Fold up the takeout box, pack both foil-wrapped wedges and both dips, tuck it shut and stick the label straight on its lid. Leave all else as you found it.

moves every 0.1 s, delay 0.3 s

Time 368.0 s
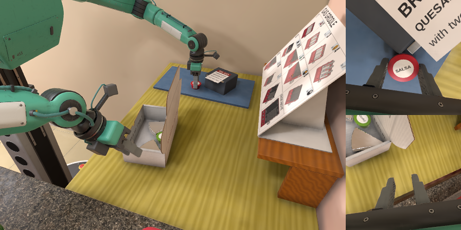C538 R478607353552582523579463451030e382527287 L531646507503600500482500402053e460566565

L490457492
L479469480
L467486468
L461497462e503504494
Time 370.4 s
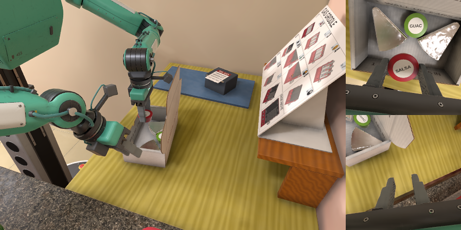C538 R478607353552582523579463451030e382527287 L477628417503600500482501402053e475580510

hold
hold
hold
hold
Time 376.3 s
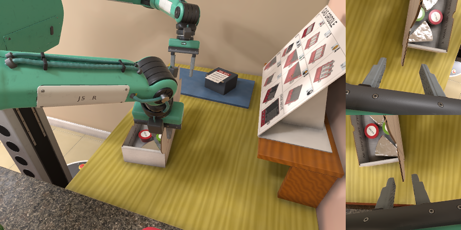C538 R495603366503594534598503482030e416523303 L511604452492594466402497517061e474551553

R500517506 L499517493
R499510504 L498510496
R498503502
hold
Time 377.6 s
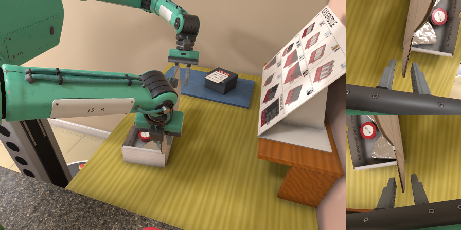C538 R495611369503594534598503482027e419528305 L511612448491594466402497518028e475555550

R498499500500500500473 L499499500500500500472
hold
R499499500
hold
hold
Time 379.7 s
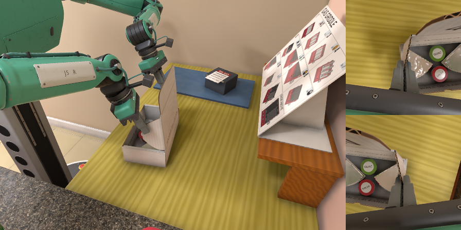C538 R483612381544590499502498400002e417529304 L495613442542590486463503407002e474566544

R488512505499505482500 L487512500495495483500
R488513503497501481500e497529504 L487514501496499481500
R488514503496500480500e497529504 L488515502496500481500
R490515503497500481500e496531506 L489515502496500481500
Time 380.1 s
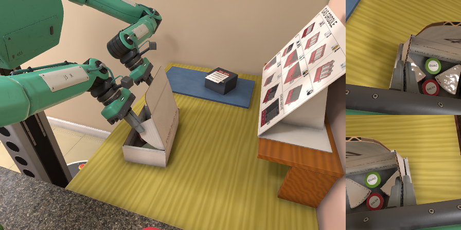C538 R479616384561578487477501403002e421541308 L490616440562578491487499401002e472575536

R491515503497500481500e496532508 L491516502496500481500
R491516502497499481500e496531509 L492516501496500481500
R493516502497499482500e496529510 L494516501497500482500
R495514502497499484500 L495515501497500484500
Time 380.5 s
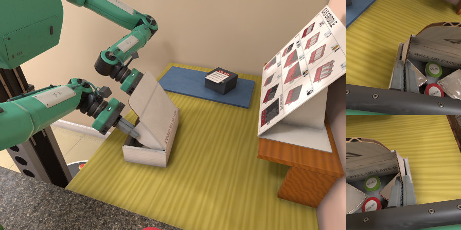C538 R475622385581556483477503403002e420554310 L485623441582556488487497401002e468583536

R496511502498499487500 L496512501498500487500
R497508501499499491500e493518504 L497508501499500491500
Re494510501 L499504500
R498501501
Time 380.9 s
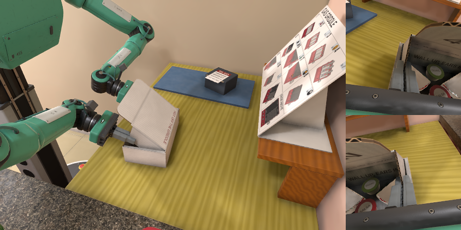C538 R472628386592533480478503402002e418566314 L483629441593533485486495401002e463590534

hold
hold
L489496502500500501510
L478493504e498503499
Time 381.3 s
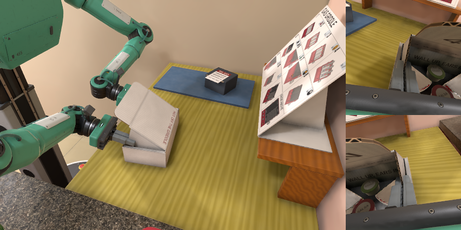C538 R472630386594527480478504402002e416571315 L482631441595527485486496401002e462592533

L470488503501501503500e495506500
L470483499502501506500e487513502
L471478494504502511500e481519501
L474473490505502514500e480521495
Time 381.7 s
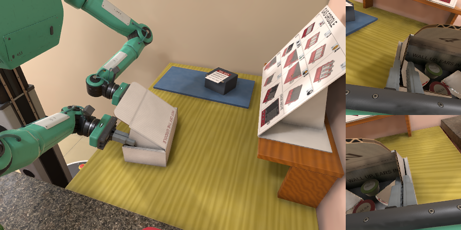C538 R472630386594528482480505402002e416571315 L477629442595528485486495401012e461593533

L475470487505502517500e483520485
L477470485505502517500
L484472483504502515500
L492474480503501512500e489517465
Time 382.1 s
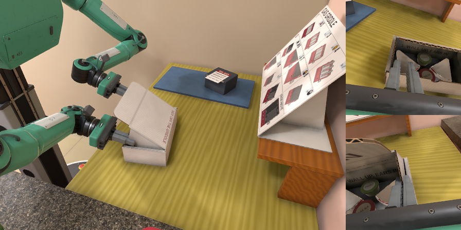C538 R472630386594528482480504402002e416571315 L465619439588545485484498401012e454600532

R499500500500501500500 L496475479502500510500e450542461
L500476478502500510500e419555449
L505477478503500511500e409545431
L512484479503499510500e422525430
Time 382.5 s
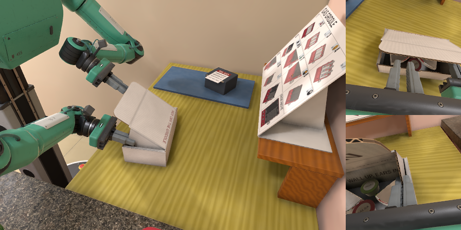C538 R472630386594527482480504402002e416571315 L460608431576563486482500402012e451606520

L521499483502499506500e445511451
L521512490501499503500e463505475
L510518497e468505493
L498519501e466506501
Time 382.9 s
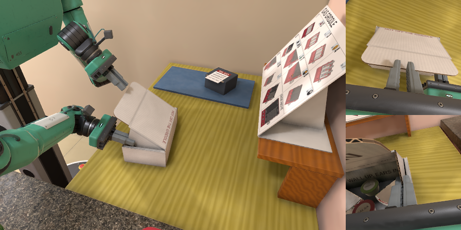C538 R472630386594528481479504402002e416571315 L463600421564576488482500402012e417624494

L492519502e469506507
L492520502e479504511
L495521502
L498521502
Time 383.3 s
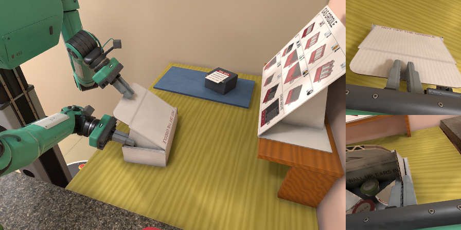C538 R472630386594527481479504402002e416571315 L466608419563577489482500402012e402626487

L501518501
hold
L502507500
L499494501
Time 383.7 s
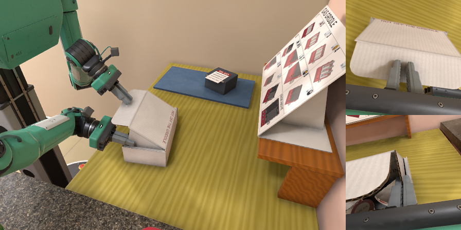C538 R472630386595524481479503402002e416572316 L464614420564576488482500402012e395628491

L498486502
L499487501
L500492501
hold
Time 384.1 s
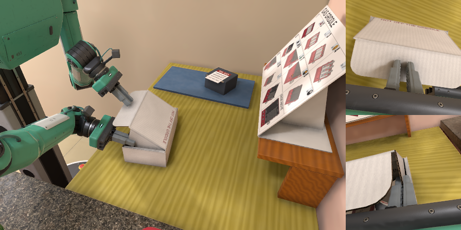C538 R472630386594527481479504402002e416571315 L464614420563576489482500402012e395628492

hold
hold
L499499501
hold
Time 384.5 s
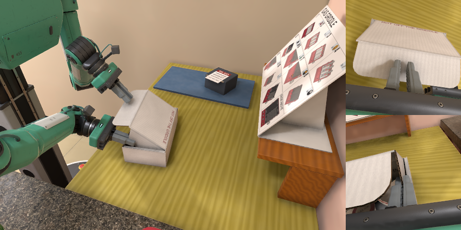C538 R472630386594528481479504402002e416571315 L465611420563577489482500402012e396627489

L499499502
hold
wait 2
R488496503500500500540e490508497
R477493505500500500540e482513494
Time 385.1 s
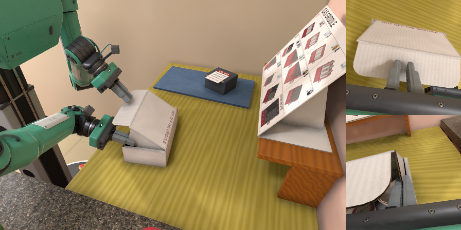C538 R472630386594528481479504402002e416571315 L465611420563577489482500402012e396627490

R472490502501500502540e480510491
R475490496502499504540e477502485
R483492482504498508528e467488471
R492494470507496512500e463469462
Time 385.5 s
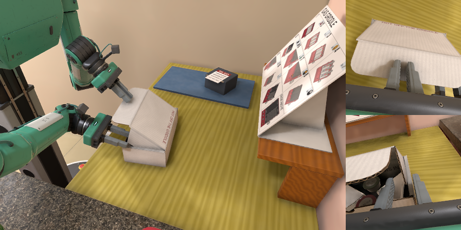C538 R466628387594528481479504402045e412574314 L465611420563576489482500402012e396627490

R498494466509495514500e464456461
R501493469509495515500e468453467
R507494477510495515500e474457475
R512494487510495515500e485463484
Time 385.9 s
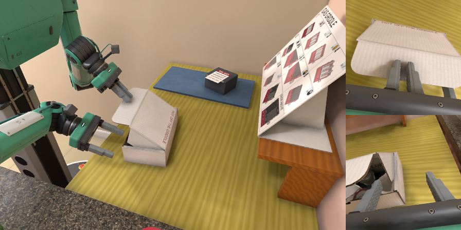C538 R460626377590542488482509402080e400569303 L465611420563576489482500402012e396628489

R517494494511495515500e495467491
R519495498511495515500e502468494
R519495499511495515500
R519495499511495515500
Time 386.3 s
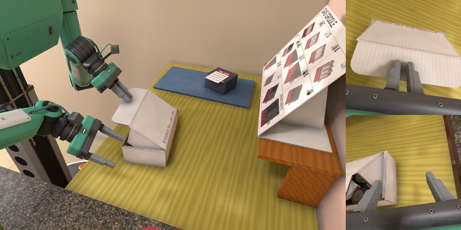C538 R464623369579562501486520403080e389551292 L464611420563576489482500402012e396628490

R519495500511495515500
R519495503511494515500
R518496510511494515500
R518496519511495514500e535472517
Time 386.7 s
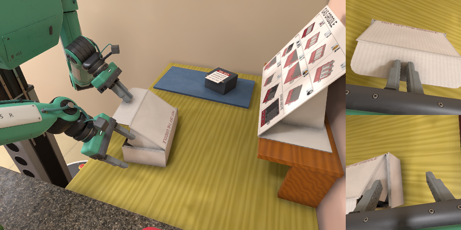C538 R472622368563575518487533407080e391538290 L465611420563576489482500402012e396627490

R516498534509495512500e535493518 Le502500500
R512500546508496510500e532514517
R507502545506496508500e529515517
R504506537505497505500e526509517
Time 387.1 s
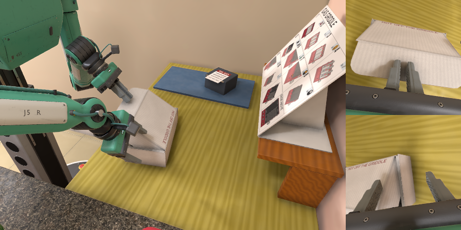C538 R481620373545582535486545412080e403525295 L465611420564576489482500402012e397628489

R502510523503498503500e518510513
R500515511e511510508
R499517504e506512505
R499516502e504512504
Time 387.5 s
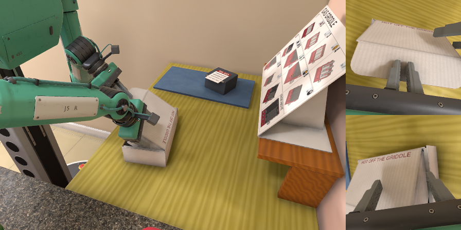C538 R484622390535583544486551415080e415529302 L465611420563576489482500402012e397627490

R499510502
R499509501
hold
hold
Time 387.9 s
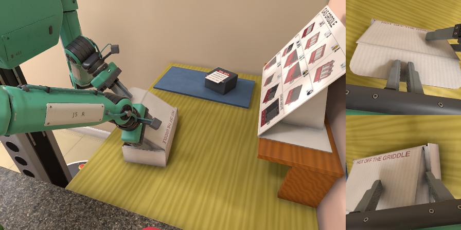C538 R485627391534583545486551415080e418533304 L464611420563576489482500402012e397627490

L495500490
L489502480500499500500e496501483
L488507476500498500500e495501483
L491512479
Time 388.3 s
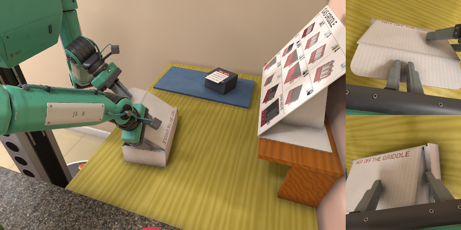C538 R485627391534583544486551415079e418533305 L464611420563576489482500402012e396627490

L497516487
L502519495
L507518500
L509518500
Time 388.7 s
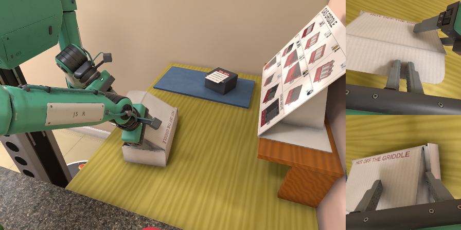C538 R485627391534583544486551415079e418533305 L460615410564576490484501401012e394627484

L510516499
L510514499
L511511499
L512509499
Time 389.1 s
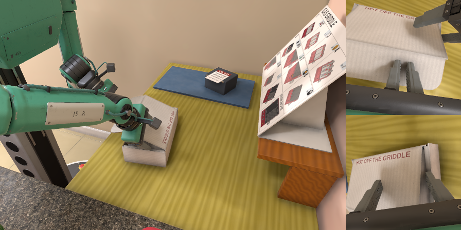C538 R485627391534583544486550415079e418533305 L462623409563577490484501401012e393627487

L513507499
L512506499
R498509503497500502500 L507506500
R498511504492501502500 L503506501
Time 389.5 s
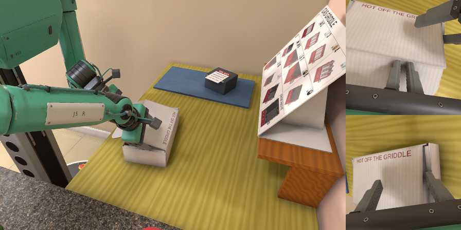C538 R485627391534583544487550415079e418533305 L465627409563577490484500401012e394627487

R498511504490501502500 L499506502
R498511504489500502500 L496505503
R498513504489500503500e520498518 L494502503
R498513503488500503500 L492499503
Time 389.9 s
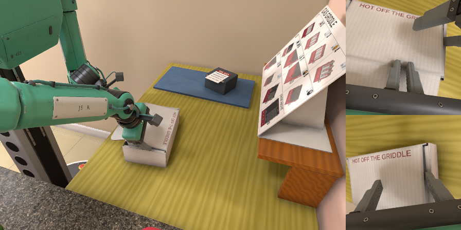C538 R485628391533587536485543411079e420533306 L467629408563577490484500401012e395627488

R498511503485500504500 L489494503
R498508503484500504500 L487491503e497500502
R498504502489500502500 L491492502e500500501
hold
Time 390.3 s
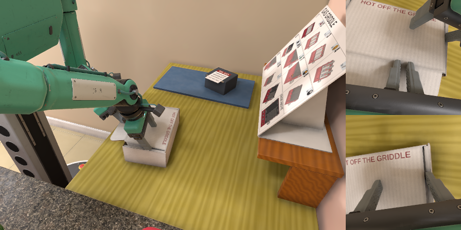C538 R485630392530594518484524404080e428530313 L465630409564576490484500401012e393628489

hold
hold
R498501501501501500500 L494499506500501504500
R499502501502502500500 L488498513501501508500
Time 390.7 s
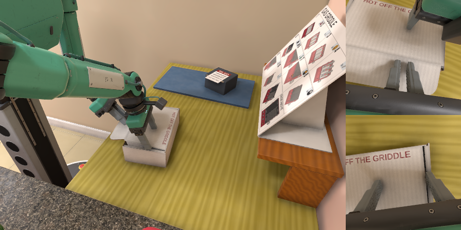C538 R485631393527596506484510402080e435528321 L462628409564577490484500401012e392628490

R499503501504503500500 L482498519502502512500
R499504501504502500500 L479500522503502514500
R499505501504501500500 L480505522503501515500
R499507502504501500500 L483509521503501514500
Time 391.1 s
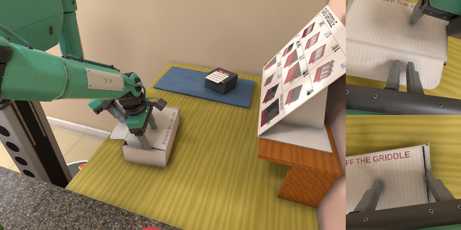C538 R485631393528596507482512402081e434528320 L459627413557581490483500402012e391628490

L488513517503500512500
L494514512502500508500
R498507501502500500500 L498516507501500504500
L501516503
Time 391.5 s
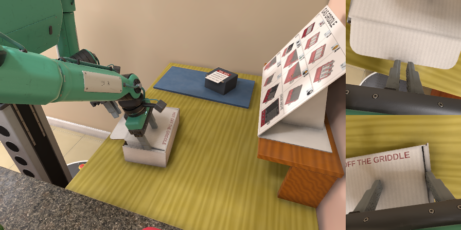C538 R485631393529595510481516403080e433529319 L451630421539592492480500402012e386628491

L502510501
hold
hold
hold
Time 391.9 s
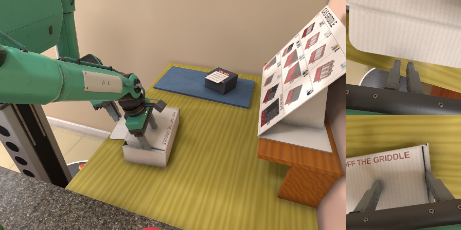C538 R485631393529595509481515403080e433529319 L450636423534594493481500402012e383628493

hold
hold
L500499500
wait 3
R498505501507500499500 L505500500
R498503501512500498500 L509501499
R498502500517501497500 L509497498
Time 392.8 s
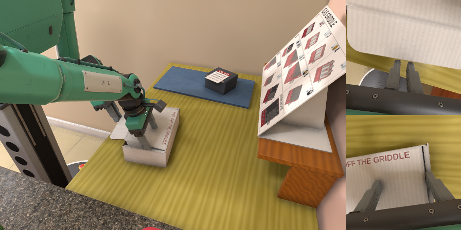C538 R485631393529595509481515403080e433529319 L450636423534594493481500402012e383628493

R498501500519501497500e476512477 L508491498
R498501500518500497500 L511488497
R498502501517500498500 L514488497
R498502501515500498500 L517489497e518497491
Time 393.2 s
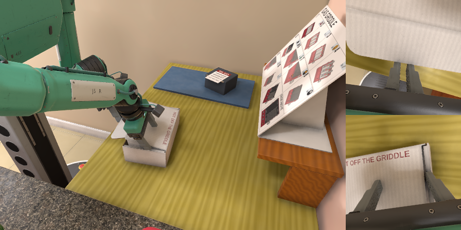C538 R485629392532592523482530406080e427531313 L453636423534594494481500402012e385628492

R498503501512500498500 L517491497500500500500
R498505501508500499500 L512495499
L505499500
hold
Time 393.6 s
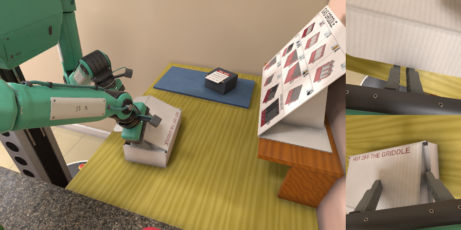C538 R485627391535584541484549414079e420533306 L459631421534594494481500402012e390627488

hold
Le510501505
L501500500e527501516
Le540500524
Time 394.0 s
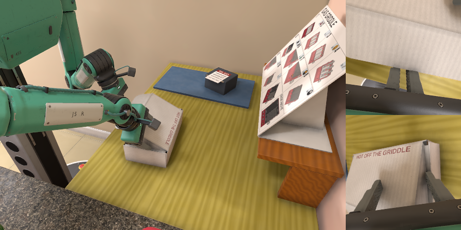C538 R485627391536582544484552416079e418534304 L460630421534594493480500402012e393627487

L501500500e545497525
Le545494524
L501501499e545491523
Le544488521
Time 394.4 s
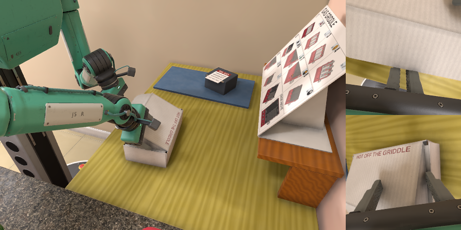C538 R485627391536582544484552416079e417534304 L460630421534594494481500402012e402627492

L500501500e544486519
Le543484517
Le543481515
Le543478513
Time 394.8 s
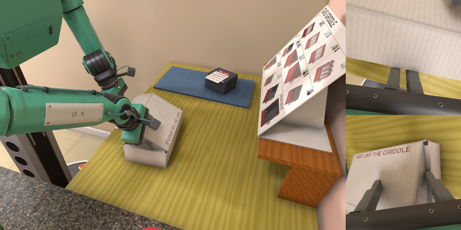C538 R485627391536582544484552416079e417534304 L460630421534594494481500402011e420624502

L500501500e542476511
Le540474509
L500501500500501501500e540472508
Le538470506
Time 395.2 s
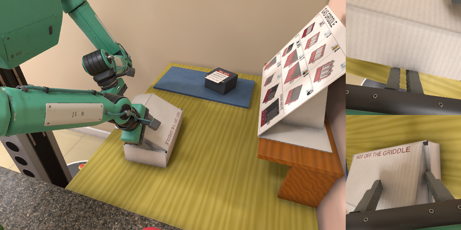C538 R485627391536582544484552416079e417534304 L460630421535594494481500402012e438616509

Le537468504
Le536465501
Le534464499
Le532463497
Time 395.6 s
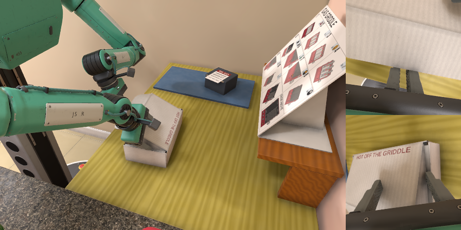C538 R485627391536582544484552416079e417534304 L460630421534594493480500402012e454605512

Le530461495
L500501500501500501500e529459493
R498507503502503501500 L500501500502502507500e523464495
R498508503502505500500 L499501498503504513500
